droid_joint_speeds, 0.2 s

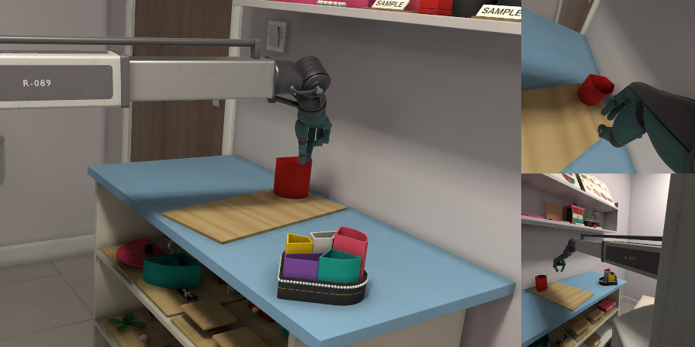R joints -28 92 273 30 -71 -59, 722 460 142, 1 -1 -100, 15 99 0, 16, tips 15 32 122, 23 63 123, 6 63 123, -9 32 78, -18 32 70. Torso joints 615. Base. Camera 691 -989 490, -5 96 -27, 99 7 8

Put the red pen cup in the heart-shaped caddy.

[-0.24, -0.05, 0.069, 0.01, 0.04, 0.00, 0.83, 0.000, 0.000, 0.000, 0.000, 0.000, 0.000, 0.000, 0.000, 0.000, 0.000, 0.000, 0.000, 0.000, 0.000, 0.000, 0.000, 0.000, 0.000, 0.00]
